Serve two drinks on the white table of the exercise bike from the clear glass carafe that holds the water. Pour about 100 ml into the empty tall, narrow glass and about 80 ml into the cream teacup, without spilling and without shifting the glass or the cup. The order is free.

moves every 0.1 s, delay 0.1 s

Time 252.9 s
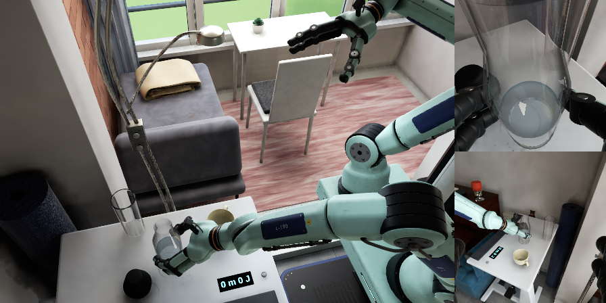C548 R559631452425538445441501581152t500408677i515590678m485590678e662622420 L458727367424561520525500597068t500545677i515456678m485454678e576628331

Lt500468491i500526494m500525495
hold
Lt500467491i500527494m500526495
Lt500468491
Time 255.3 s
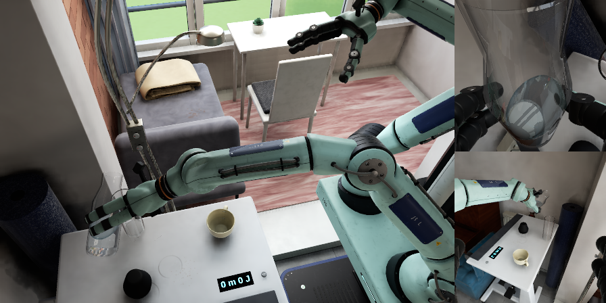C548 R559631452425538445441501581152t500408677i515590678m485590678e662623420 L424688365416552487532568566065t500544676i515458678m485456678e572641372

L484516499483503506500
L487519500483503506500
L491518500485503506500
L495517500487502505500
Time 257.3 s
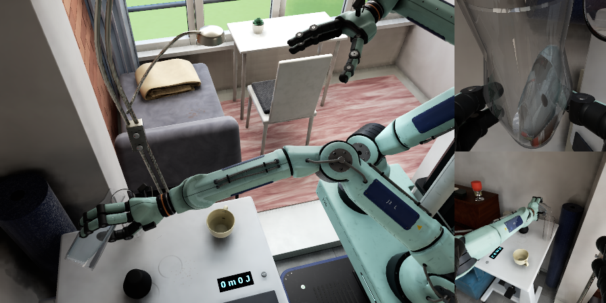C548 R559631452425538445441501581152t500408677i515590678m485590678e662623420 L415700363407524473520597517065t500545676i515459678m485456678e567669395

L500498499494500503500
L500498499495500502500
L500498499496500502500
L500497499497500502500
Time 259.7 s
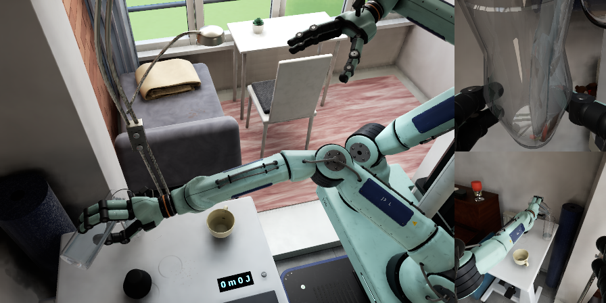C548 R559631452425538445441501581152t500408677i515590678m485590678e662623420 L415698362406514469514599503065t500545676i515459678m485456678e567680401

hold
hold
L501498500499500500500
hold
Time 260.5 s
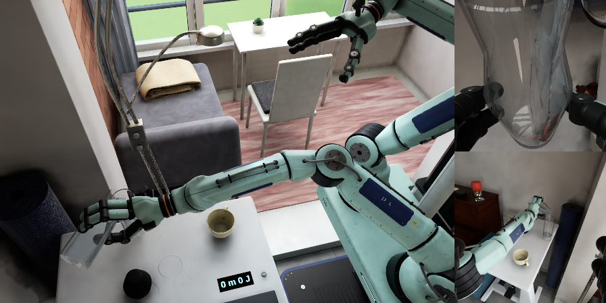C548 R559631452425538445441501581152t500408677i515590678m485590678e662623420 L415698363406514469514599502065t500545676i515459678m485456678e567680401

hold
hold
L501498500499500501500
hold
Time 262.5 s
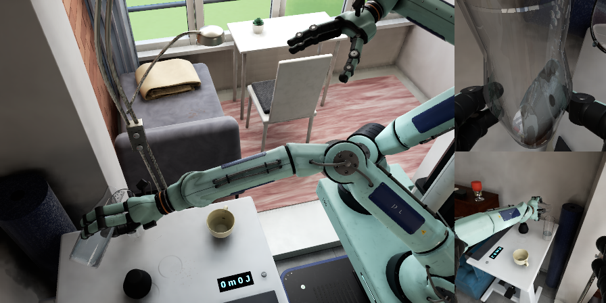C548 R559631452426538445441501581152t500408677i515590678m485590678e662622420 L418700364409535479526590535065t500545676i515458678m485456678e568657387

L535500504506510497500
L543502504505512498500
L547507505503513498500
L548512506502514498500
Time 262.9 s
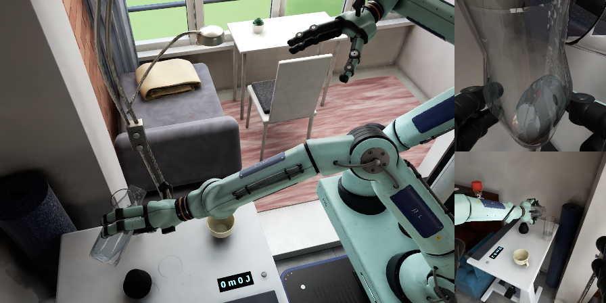C548 R559631452426538445441501581152t500408677i515590678m485590678e662622420 L432701366408538494533587537065t500545676i515458678m485456678e575641378

L549516506500514499500e521468468
L548521505499514500500
L547525506498513501500
L543528504497512502500
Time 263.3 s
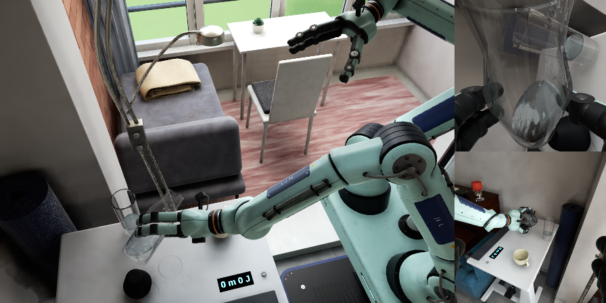C548 R559631452426538445441501581152t500408677i515590678m485590678e662622420 L454710370408538514540587528065t500545676i515458678m485456678e585626364

L541531504496511503500
L534531503495510504500
L527528503494508505500e490510509
L517520501495505505500
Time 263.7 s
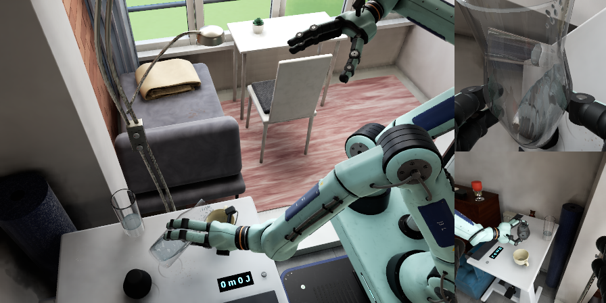C548 R559631452426538445441501581152t500408677i515590678m485590678e662622420 L467721371409534524539590518065t500545676i515458678m485456678e585626362

L509512500496502505500
L503505500497501503500
L501501500
hold
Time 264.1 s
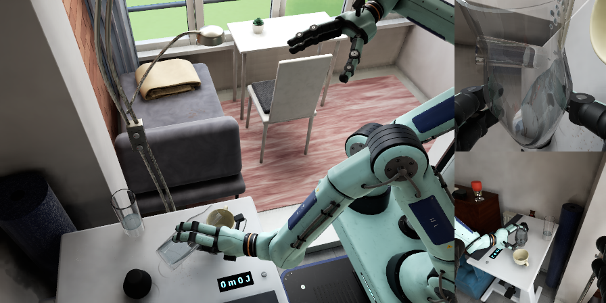C548 R559631452425538445441501581152t500408677i515590678m485590678e662622420 L471725372408530525534593512065t500545676i515459678m485456678e582630366

hold
hold
hold
hold
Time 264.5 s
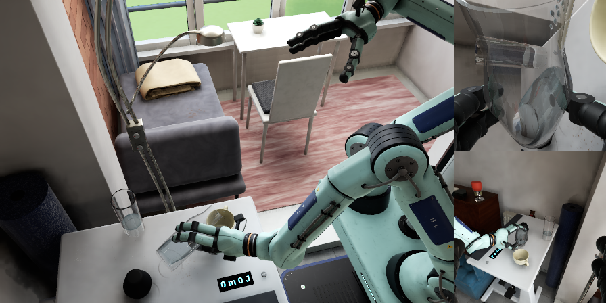C548 R559631452425538445441501581152t500408677i515590678m485590678e662622420 L471725372408530525534593512065t500545676i515458678m485456678e582629366

hold
hold
hold
hold
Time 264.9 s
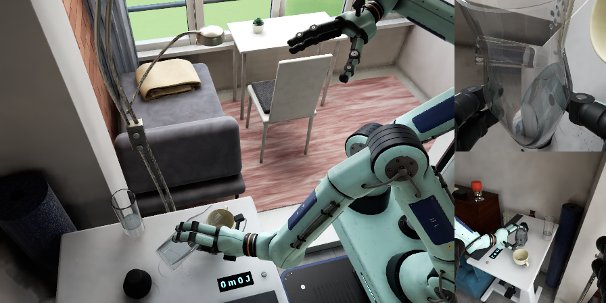C548 R559631452425538445441501581152t500408677i515590678m485590678e662622420 L471725372408531525534593512065t500545676i515459678m485456678e582629366

L500499500498500503500
L500500500496500505500
L500500500495500506500
L500499499494500507500
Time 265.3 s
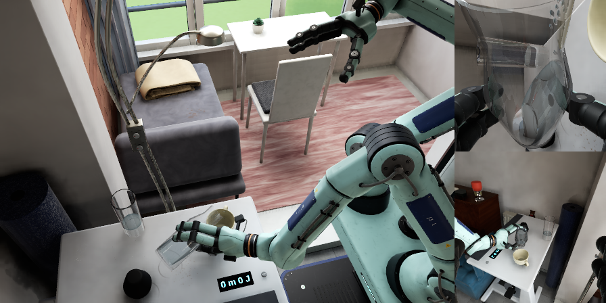C548 R559631452425538445441501581152t500408677i515590678m485590678e662622420 L471725372407527524530595509065t500545676i515459678m485456678e581631368

L499499498494500508500
L498499498494499508500
L498499498494499507500
L499499498495500507500e495511512
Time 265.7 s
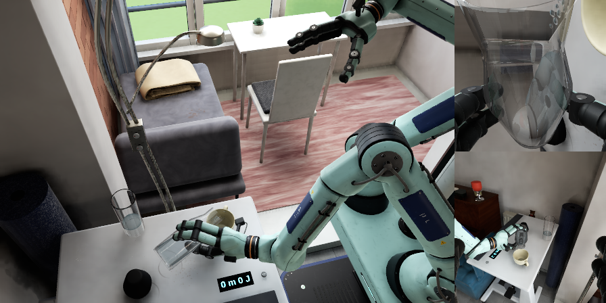C548 R559631452425538445441501581152t500408677i515590678m485590678e662622420 L470725371404520522520598501065t500545676i515459678m485456678e579635373

L499499498496500505500
L499499499497500504500
L499498500497500503500
L500498500498500503500
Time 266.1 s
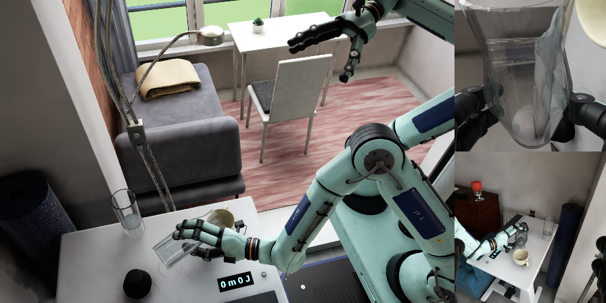C548 R559631452425538445441501581152t500408677i515590678m485590678e662622420 L469725370403514521513599495065t500545676i515459678m485456678e577638377

L501497500
L501498500499500501500
L501497501499500501500
L500498501499500502500
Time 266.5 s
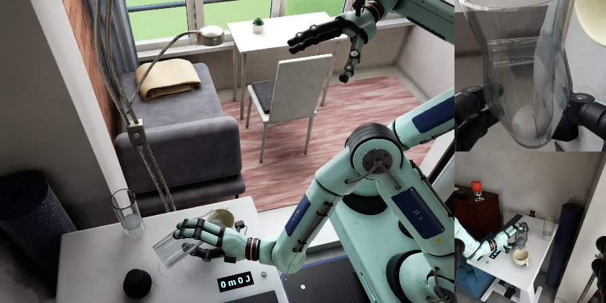C548 R559631452425538445441501581152t500408677i515590678m485590678e662622420 L469724371403512521511599493065t500545676i515459678m485456678e577639378

L500498500
L500498500499500501500
hold
hold
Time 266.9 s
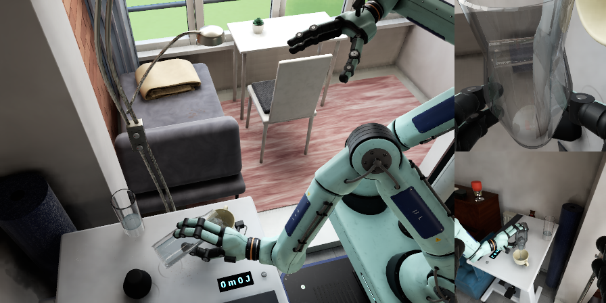C548 R559631452425538445441501581152t500408677i515590678m485590678e662622420 L469723371403511521509599492065t500545676i515459678m485456678e577639378

hold
hold
L501499500500500501500
hold
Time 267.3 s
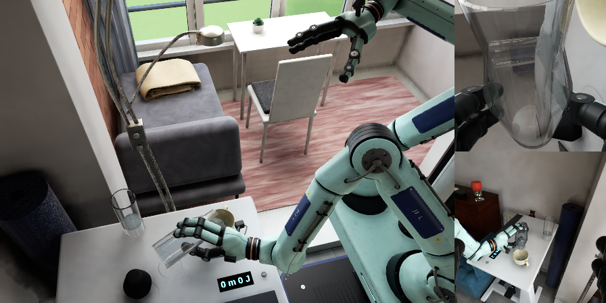C548 R559631452425538445441501581152t500408677i515590678m485590678e662622420 L470723371403510521509599492065t500545676i515459678m485456678e577639378

L500499500
hold
hold
hold
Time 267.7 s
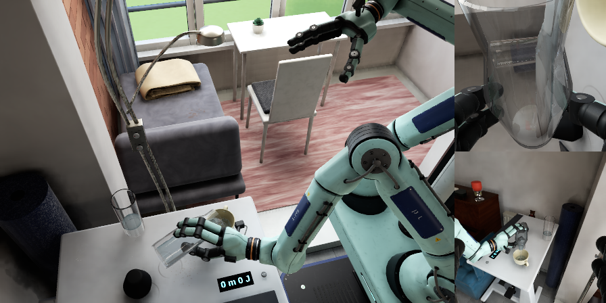C548 R559631452425538445441501581152t500408677i515590678m485590678e662622420 L469723371403510521508599492065t500545676i515459678m485456678e577640378

L501499500499500500500
hold
L500498500
L500498500
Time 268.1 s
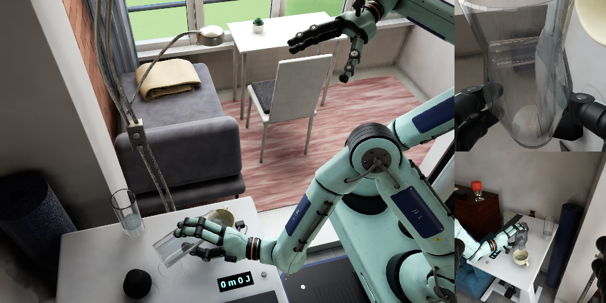C548 R559631452425538445441501581152t500408677i515590678m485590678e662622420 L470723371403510520509599491065t500545676i515459678m485456678e577639378

L500498500500500501500
hold
hold
L500499500499500500500
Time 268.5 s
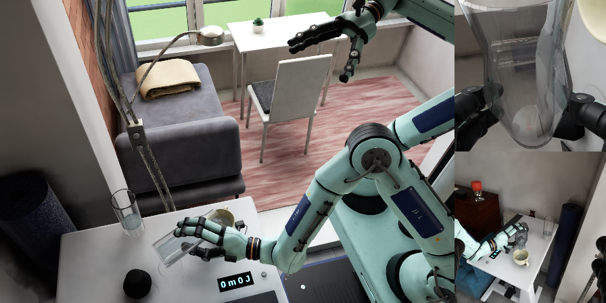C548 R559631452425538445441501581152t500408677i515590678m485590678e662622420 L470723371403509520508599491065t500545676i515459678m485456678e577640378

hold
hold
L501499500
hold
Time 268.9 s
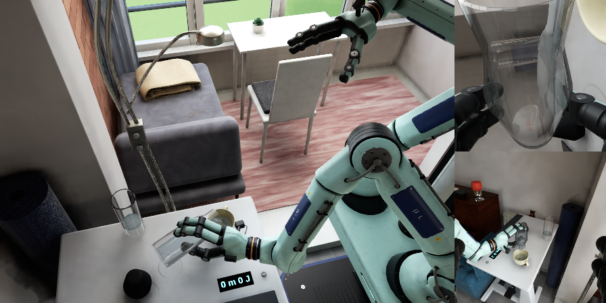C548 R559631452425538445441501581152t500408677i515590678m485590678e662622420 L470723371403510520508599490065t500545676i515458678m485456678e577639379

hold
hold
L500499500500500501500
L500498500499500502500
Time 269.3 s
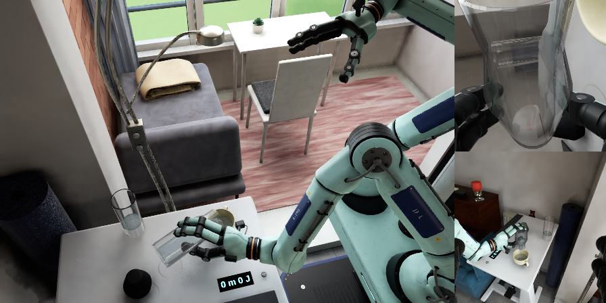C548 R559631452425538445441501581152t500408677i515590678m485590678e662622420 L470722371403509520508599490065t500545676i515458678m485456678e577639379

hold
hold
L500500500501500499500
L500503500503500497500
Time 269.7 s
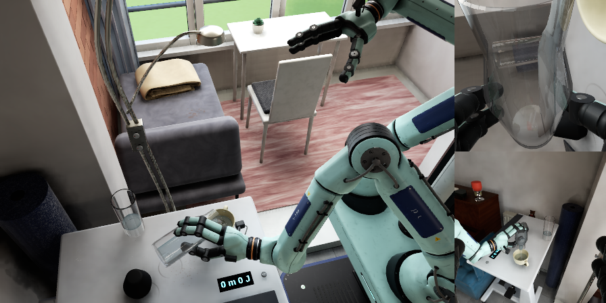C548 R559631452425538445441501581152t500408677i515590678m485590678e662622420 L470722371402508520506599489065t500545676i515458678m485456678e577640379

L500505499505500494500
L500506499506500492500
L501503500507500491500
L502501502508500491500
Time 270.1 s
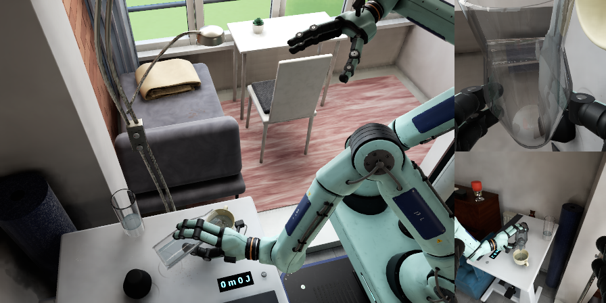C548 R559631452425538445441501581152t500408677i515590678m485590678e662622420 L470725371404517521516599498065t500545676i515458678m485456678e578637375

L503500502508500491500e509487489
L503499502507500491500
L502499501506500491500
L501499500506500492500
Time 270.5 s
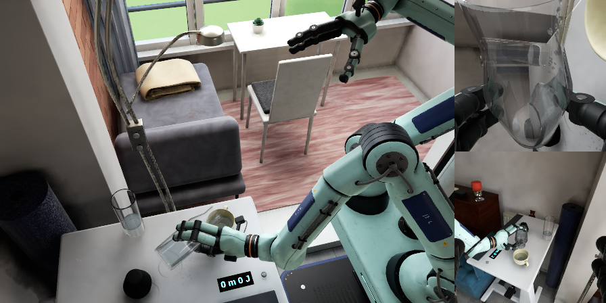C548 R559631452426538445441501581152t500408677i515590678m485590678e662623420 L471725372406525523527596507065t500545676i515458678m485456678e580633371

L501498498507500491500
L500496498508499490500
L500495496510498488500
L500494493512497487500
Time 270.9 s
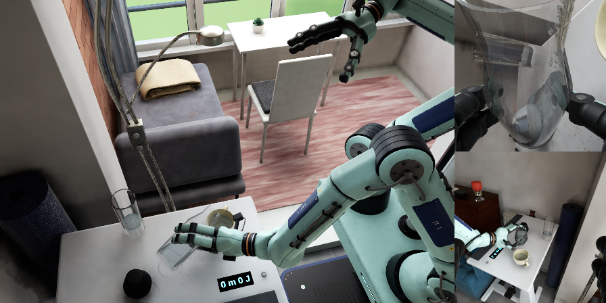C548 R559631452426538445441501581152t500408677i515590678m485590678e662623420 L471725371411537526542588520065t500545676i515458678m485456678e583627361

L499493489512496487500e507487469
L499493488512495487500
L499494489512493487500
L498493488512492488500
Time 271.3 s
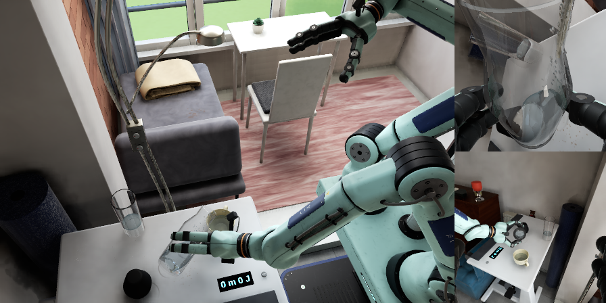C548 R559631452426538445441501581152t500408677i515590678m485590678e663622420 L470723367416547527554576536065t500545676i515458678m485456678e586623351

L497493488512492489500
L497493489512491490500
L497493490512491490500
L496493492512490491500
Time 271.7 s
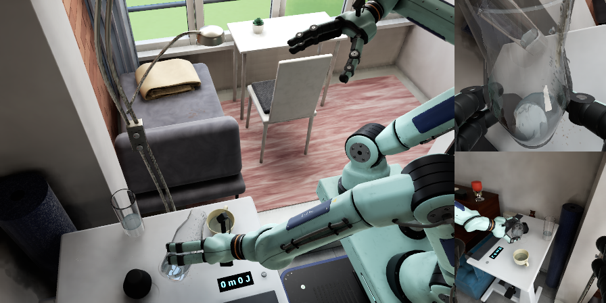C548 R559631452426538445441501581152t500408677i515590678m485590678e663622420 L469721362421555525559559556065t500544676i515458678m485456678e587620339

L495494492513490492500
L495495494513490492500
L494495495513489493500
L494496498513488493500
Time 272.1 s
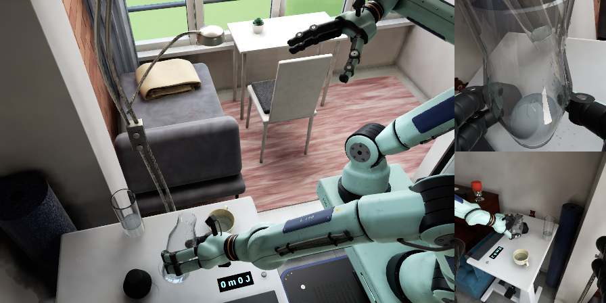C548 R559631452426538445441501581152t500408677i515590678m485590678e663622420 L467719359424560524555539574065t500544676i515458678m485456678e587620328

L493497500513488494500
L492498502513488495500
L491500503512488496500
L491502507512488496500
